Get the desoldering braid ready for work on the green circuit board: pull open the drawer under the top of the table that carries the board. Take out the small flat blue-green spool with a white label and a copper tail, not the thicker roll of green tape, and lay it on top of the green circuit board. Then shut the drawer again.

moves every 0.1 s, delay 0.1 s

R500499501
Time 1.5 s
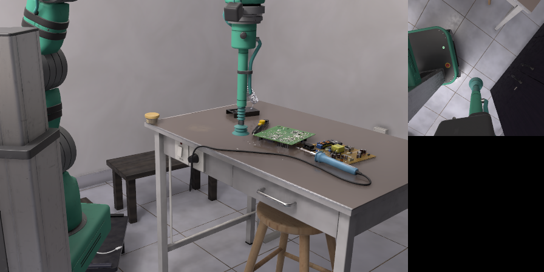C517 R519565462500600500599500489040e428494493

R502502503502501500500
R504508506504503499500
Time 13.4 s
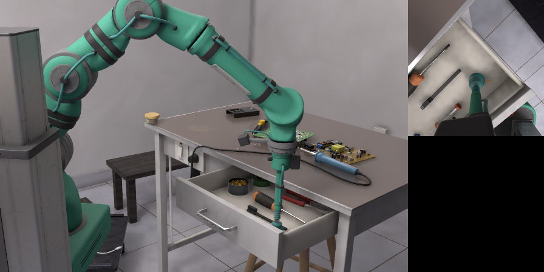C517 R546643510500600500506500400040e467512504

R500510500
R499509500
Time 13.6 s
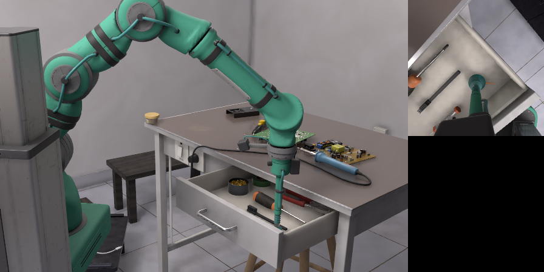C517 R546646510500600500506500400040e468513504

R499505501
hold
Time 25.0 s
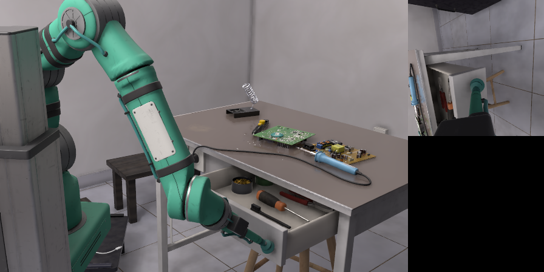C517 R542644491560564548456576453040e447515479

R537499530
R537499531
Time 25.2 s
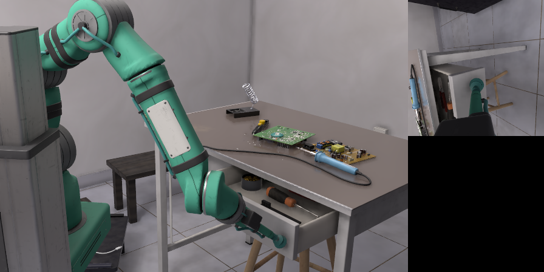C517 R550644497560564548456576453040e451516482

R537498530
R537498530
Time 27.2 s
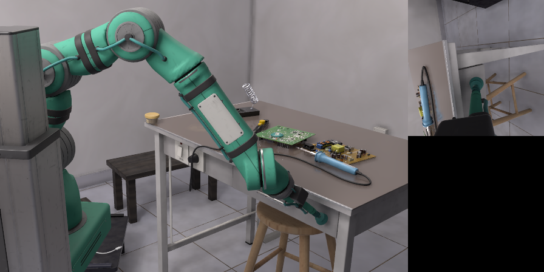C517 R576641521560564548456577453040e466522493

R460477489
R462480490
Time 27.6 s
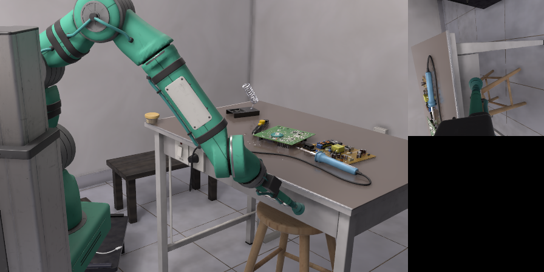C517 R559632516561564548456577453040e451513492

R491495498
R497498500
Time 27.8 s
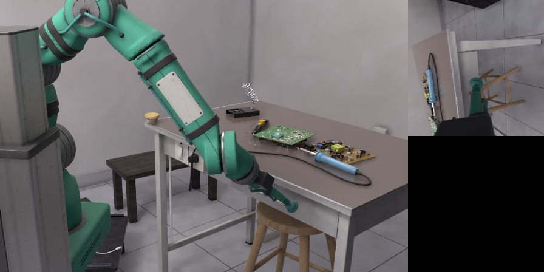C517 R556630515560564548456577453040e446510492

hold
hold
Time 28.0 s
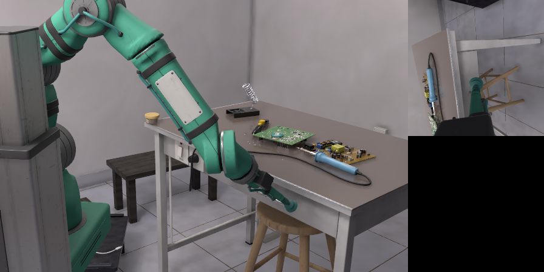C517 R556630515560564548456577453040e446510492

hold
hold
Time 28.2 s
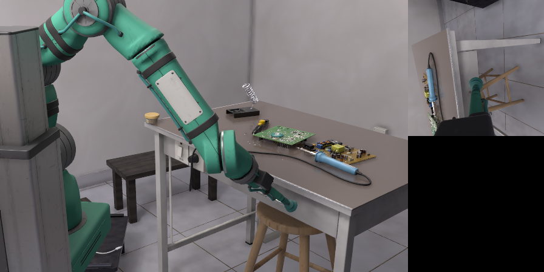C517 R556630515560564548456576453040e446510492

R500500501
hold
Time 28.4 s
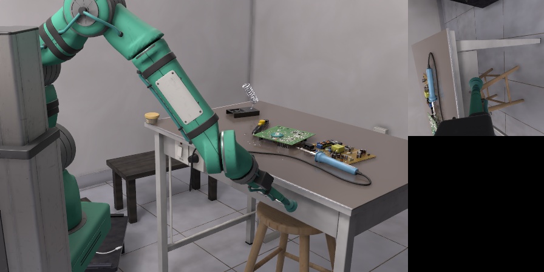C517 R556630515560564548456576453040e446510492

hold
hold
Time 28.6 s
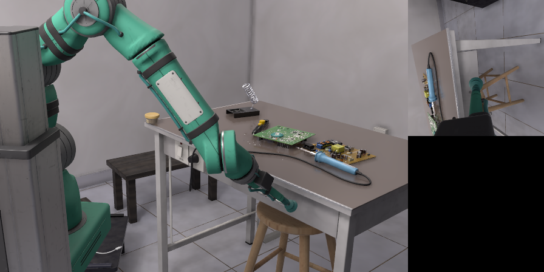C517 R556630516560564548456576453040e446510492

hold
hold
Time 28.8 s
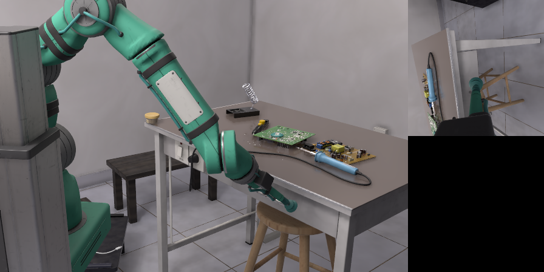C517 R556630516560564548456576453040e446510492

done
